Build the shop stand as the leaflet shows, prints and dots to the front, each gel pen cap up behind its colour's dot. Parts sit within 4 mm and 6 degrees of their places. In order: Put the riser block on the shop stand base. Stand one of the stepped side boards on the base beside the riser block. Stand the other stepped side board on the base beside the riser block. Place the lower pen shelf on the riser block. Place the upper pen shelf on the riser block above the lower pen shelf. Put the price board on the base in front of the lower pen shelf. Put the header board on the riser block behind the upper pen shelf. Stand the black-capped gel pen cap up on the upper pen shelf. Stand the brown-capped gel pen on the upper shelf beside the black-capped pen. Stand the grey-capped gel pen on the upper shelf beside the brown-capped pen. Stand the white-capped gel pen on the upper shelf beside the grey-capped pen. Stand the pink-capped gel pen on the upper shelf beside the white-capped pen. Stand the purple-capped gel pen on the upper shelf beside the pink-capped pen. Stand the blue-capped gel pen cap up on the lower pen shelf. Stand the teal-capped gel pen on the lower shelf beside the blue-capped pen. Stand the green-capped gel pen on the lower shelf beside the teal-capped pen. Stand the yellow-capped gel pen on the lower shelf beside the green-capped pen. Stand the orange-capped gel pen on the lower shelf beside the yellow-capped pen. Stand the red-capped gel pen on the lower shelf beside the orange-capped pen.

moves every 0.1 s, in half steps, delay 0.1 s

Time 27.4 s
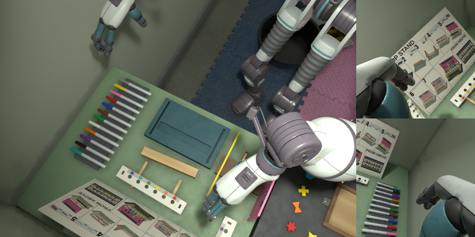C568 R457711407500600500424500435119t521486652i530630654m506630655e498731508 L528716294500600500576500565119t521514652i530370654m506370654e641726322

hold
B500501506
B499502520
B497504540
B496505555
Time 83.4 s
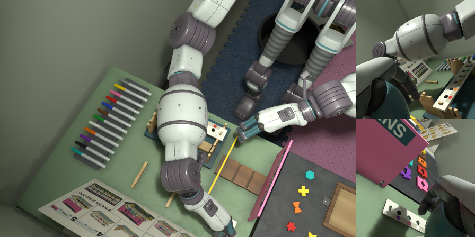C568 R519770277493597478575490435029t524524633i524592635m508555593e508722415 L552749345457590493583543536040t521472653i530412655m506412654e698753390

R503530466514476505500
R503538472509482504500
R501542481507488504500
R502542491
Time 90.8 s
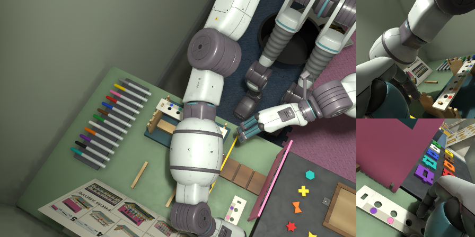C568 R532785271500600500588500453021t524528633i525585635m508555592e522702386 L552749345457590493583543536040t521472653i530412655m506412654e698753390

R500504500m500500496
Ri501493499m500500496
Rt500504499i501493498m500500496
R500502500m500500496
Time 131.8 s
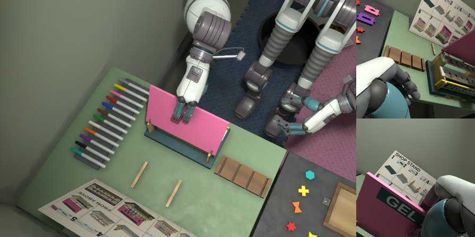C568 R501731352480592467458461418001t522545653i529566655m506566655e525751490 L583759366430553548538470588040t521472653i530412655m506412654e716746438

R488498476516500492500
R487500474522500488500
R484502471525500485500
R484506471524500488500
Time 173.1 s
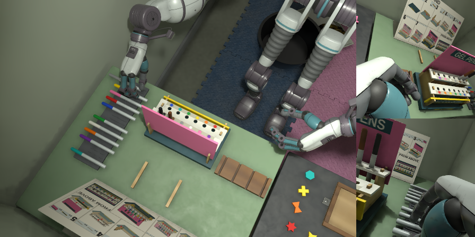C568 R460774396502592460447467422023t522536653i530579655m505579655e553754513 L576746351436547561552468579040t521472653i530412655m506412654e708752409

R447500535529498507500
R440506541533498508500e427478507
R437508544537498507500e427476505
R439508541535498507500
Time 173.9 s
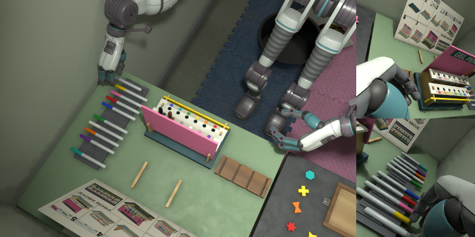C568 R439775411495600498451496413023t522536653i530579655m505579655e529746516 L576746351436547561552468579040t521472653i530412655m506412654e708752409

R493528504
R498522501
R501514502
R500506500
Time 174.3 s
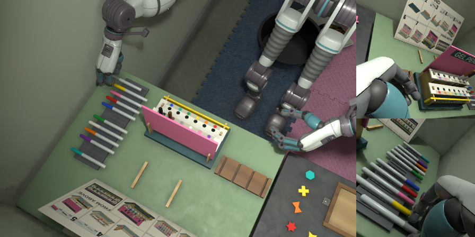C568 R437780413493600503451499413023t522536653i530579655m505579655e527745516 L576746351436547561552468579040t521472653i530412655m506412654e708752409

R500502500
hold
hold
Rt500503500i500496500m500495499
R502500499t500505500i500495500m500494499
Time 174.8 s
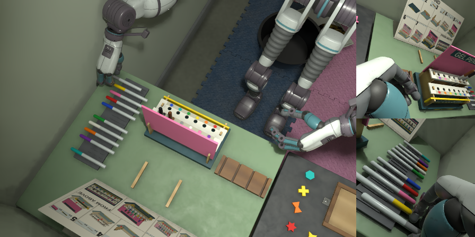C568 R437781413493600503451499413022t522537653i530579655m505579655e528745516 L576746351436547561552468579040t521472653i530412655m506412654e708752409

R502500499502502499500i500495500m500494500
Rt500504500i500494500m500495500
R500500500500500500500t500503500i500494500m500495500
Rt500501500i500494500m500495500
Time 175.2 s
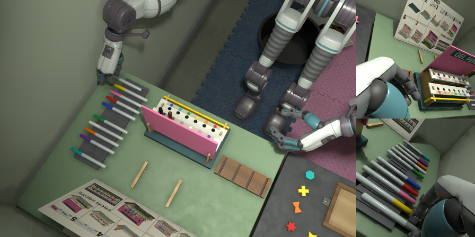C568 R437781413493600504450500413011t522541653i530573655m505572655e528746516 L576746351436547561552468579040t521472653i530412655m506412654e708752409

Rt500504499i500497499m501499499
Rt501513496i499493497m501497498
Rt502522493i499488495m501495497
R500498500t502523492i499486494m500493497
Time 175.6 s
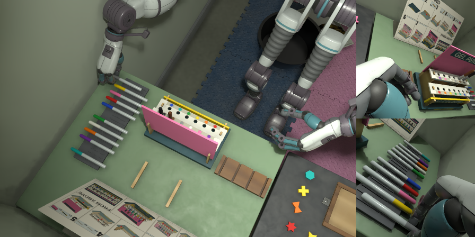C568 R437781413493600503451500413007t522543653i530570655m506570654e528745516 L576746351436547561552468579040t521472653i530412655m506412654e708752409

R500492500t502523492i500485494m500492497
R500484500
R502472499
R505460497499498502500i499485494m501492496e496498499
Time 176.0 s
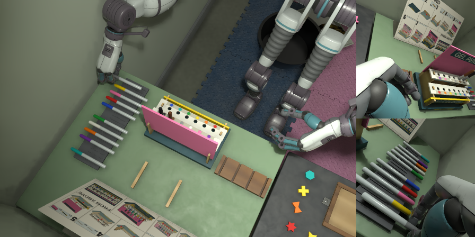C568 R437779413493600503451500413006t521543653i530570655m506570655e527745516 L576746351436547561552468579040t521472653i530412655m506412654e708752409

R518452489498496509500
R536452478496492516500
R553450467495486522500
R566446460493482529500
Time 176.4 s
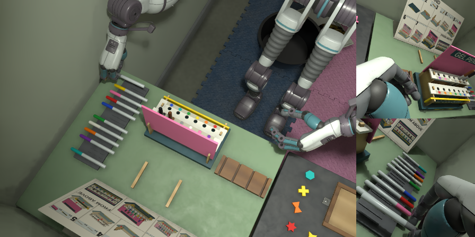C568 R440771411488599502453496412006t521543653i530570655m506570654e528745517 L576746351436547561552468579040t521472653i530412655m506412654e708752409

R573442454492480531500
R576442453490480534500e543512513
R573442454493480535500e539512508
R571448454493480535500e537510507
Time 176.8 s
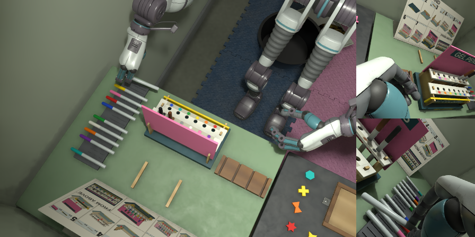C568 R455757401464593493470481407006t521543653i530570655m506570654e535747520 L576746351436547561552468579040t521472653i530412655m506412654e708752409

R566452453495480535500e532508502
R562456454497482536500e529508499
R558460454497484536500
R554464455498484538500
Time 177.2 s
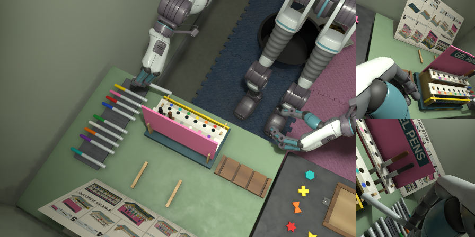C568 R467747391443581485488473404006t521543653i530570655m506570654e542749520 L576746351436547561552468579040t521472653i530412655m506412654e708752409

R551466458500484537500
R549466458500484539500
R546470457500486539500
R544474457502486539500t503522492m500492496
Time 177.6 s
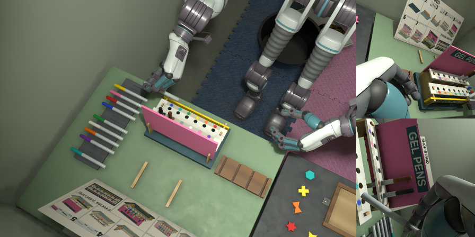C568 R476739381426563478505473404006t521543653i530570655m506570654e547751519 L576746351436547561552468579040t521472653i530412655m506412654e708752409

R543474458502488537500
R541476458502488537500
R541478458502488539500
R539478459503486541500
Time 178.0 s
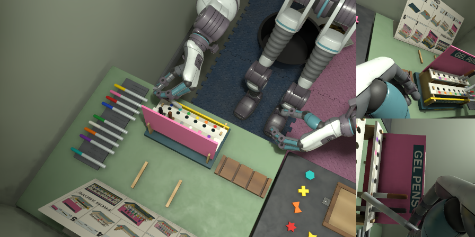C568 R484733372414542472520478405006t522543653i530570655m506570654e551753516 L576746351436547561552468579040t521472653i530412655m506412654e708752409

R537478461502486539500
R537480461502488539500
R537480459502488539500
R535480460504488538500
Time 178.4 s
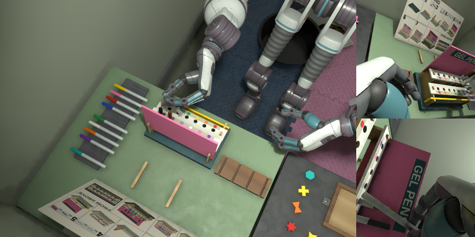C568 R491727364408518465533488406006t522543653i530570655m506570654e552754513 L576746351436547561552468579040t521472653i530412655m506412654e708752409

R530484465503488534500
R525492471501490529500
R521504476500492523500
R516514481501492518500
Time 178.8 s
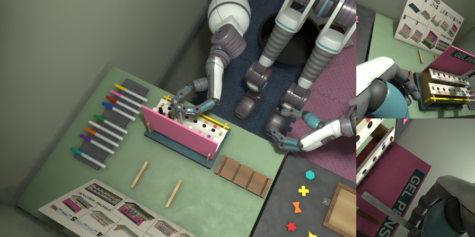C568 R497724357409498459541498409006t522543653i530570655m506570654e552755510 L576746351436547561552468579040t521472653i530412655m506412654e708752409

R510522489
R503524495502498506500
R502514499
R500506500
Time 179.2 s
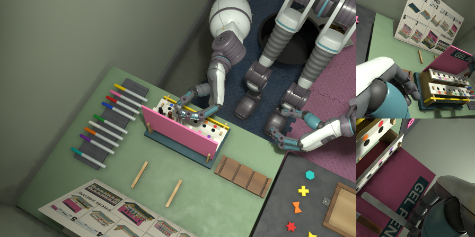C568 R499728354410492456544502410006t522543653i530570655m506570654e555755510 L576746351436547561552468579040t521472653i530412655m506412654e708752409

R500500500
hold
hold
R500506500498500501500
R498510499499500502500
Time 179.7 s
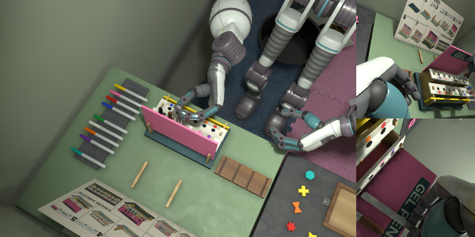C568 R499728354410491456544502410006t522543653i530570655m506570654e555755510 L576746351436547561552468579040t521472653i530412655m506412654e708752409

R499514498
R498510499
R500510500
R500510500
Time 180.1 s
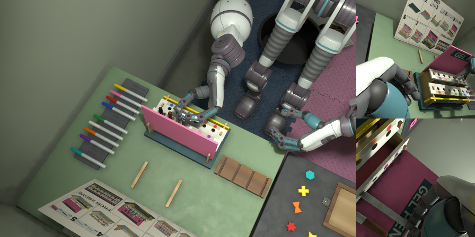C568 R499730354411490456544502410006t522543653i530570655m506570654e558756510 L576746351436547561552468579040t521472653i530412655m506412654e708752409

R501510502
R500508500
R500504500
hold
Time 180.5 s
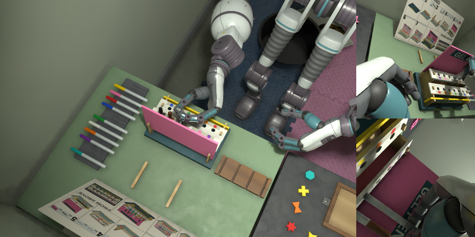C568 R499732354411490456544502410006t522543653i530570655m506570654e559756510 L576746351436547561552468579040t521472653i530412655m506412654e708752409

hold
R502512499498500501500
R502524499
R502538501500502500500
R500542500
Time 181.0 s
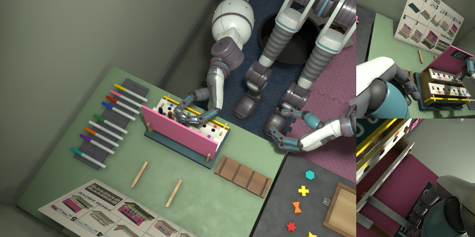C568 R499734354411490456544501410006t522543653i530570655m506570654e563756510 L576746351436547561552468579040t521472653i530412655m506412654e708752409

R500544500
R498540501
R498530501
R500522500
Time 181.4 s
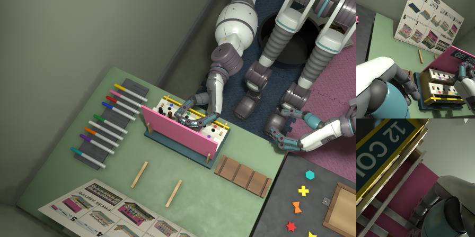C568 R499743354410490457543502410006t522543653i530570655m506570654e571757509 L576746351436547561552468579040t521472653i530412655m506412654e708752409

R502512499
hold
hold
hold
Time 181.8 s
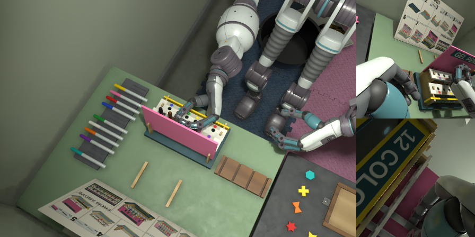C568 R499746354410490457543502410006t522543653i530570655m506570654e575757508 L576746351436547561552468579040t521472653i530412655m506412654e708752409

Rt502511496i500492497m500496498
Rt500501500i500499500m500499500
Rt500499500i500501500m500501500
hold
Ri500501500m500501500
Rt500500499i500501500m500501500
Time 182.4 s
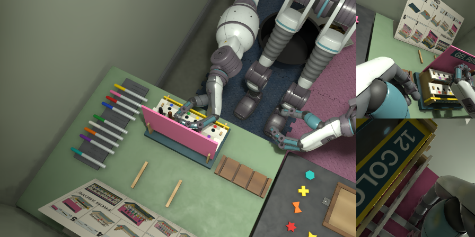C568 R499746354410490457543502410010t522541653i530571655m506571655e574757508 L576746351436547561552468579040t521472653i530412655m506412654e708752409

Rt500496500i500505500m500506500
Rt500493500i500509499m500508499
Rt500495501i500506500m500506500
R501500502t500499500
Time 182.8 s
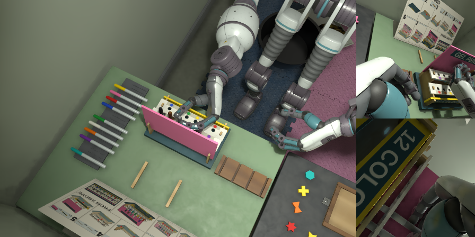C568 R499746354410490457543502410019t522537653i530576655m506577654e574757508 L576746351436547561552468579040t521472653i530412655m506412654e708752409

R510498506
R522496511
R533492516499500498500
R536486519499502496500
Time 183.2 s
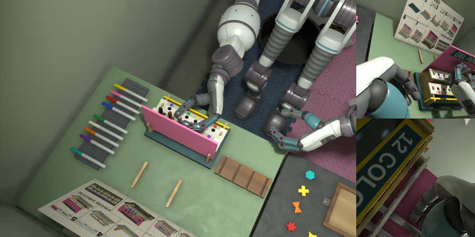C568 R501745355410490457543502410023t522536653i530579655m506579655e576757509 L576746351436547561552468579040t521472653i530412655m506412654e708752409

R520476513497504490500
R499466504496506485500
R476454496494508477500
R465446493494510470500
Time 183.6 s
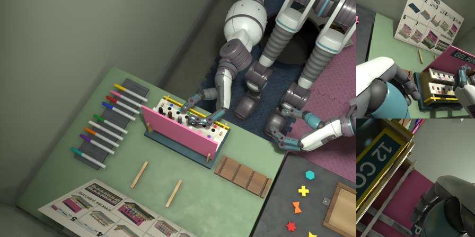C568 R505741358409495459541498409023t522536653i530579655m506579655e578756511 L576746351436547561552468579040t521472653i530412655m506412654e708752409

R459438492493512465500e422508463
R457432493494514462500e419508453
R454430491494514462500e432508439
R454430490492514463500e447510425
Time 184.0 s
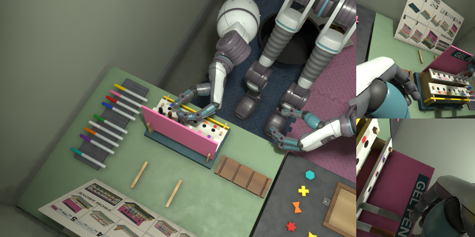C568 R497730357407515467531485406023t522536653i530579655m506579655e564758505 L576746351436547561552468579040t521472653i530412655m506412654e708752409

R451436488492514463500
R451440486492514461500
R448444485492512461500e430496415
R447454481494512460500e421488422
